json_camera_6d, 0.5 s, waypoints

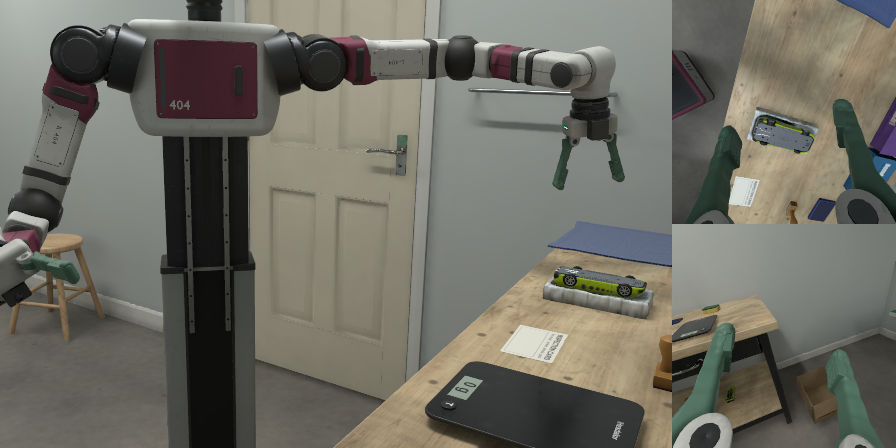R -373 89 760, 66 26 -71, -71 53 -46, 100. L 481 -86 1209, 12 93 34, 99 -13 3, 100. Camera 1295, 2 -97 -23
{"right": {"position": [-0.373, 0.089, 0.760], "rotation": [-0.255, -0.809, -0.530, -0.710, 0.529, -0.464], "gripper": 0.100}, "left": {"position": [0.481, -0.086, 1.209], "rotation": [-0.070, -0.336, 0.939, 0.991, -0.133, 0.027], "gripper": 0.100}}

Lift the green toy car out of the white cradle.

{"right": {"position": [-0.373, 0.089, 0.760], "rotation": [-0.256, -0.809, -0.530, -0.710, 0.529, -0.465], "gripper": 0.100}, "left": {"position": [0.493, -0.067, 1.196], "rotation": [0.346, -0.536, 0.770, 0.837, -0.193, -0.511], "gripper": 0.100}}
